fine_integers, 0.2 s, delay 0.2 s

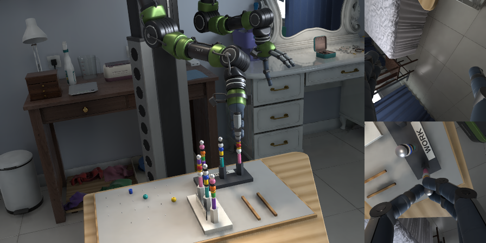R 627 -190 169, -1 1 -100, -73 68 2, 0, tips 0 -9 145, 12 5 146, -12 12 147. L 438 224 246, 66 0 -76, -75 6 -65, 126, tips 0 75 145, 12 -74 147, -12 -74 147. Base. Camera 1452 -957 670, -77 52 -37, 59 81 -9
62682,-19046,16923,12537,-28787,-251,15,0,-919,14543,1152,457,14561,-1151,1154,14686,43782,22427,24605,-17490,18517,-6564,12610,0,7516,14544,1151,-7406,14655,-1152,-7405,14655,0,0,0

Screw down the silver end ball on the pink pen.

62642,-19187,16979,-1338,-31362,-79,0,0,-364,14287,1151,393,14513,-1151,578,14503,43791,22438,24598,-17499,18527,-6559,12610,0,7520,14542,1151,-7410,14652,-1152,-7410,14652,-6,4,0
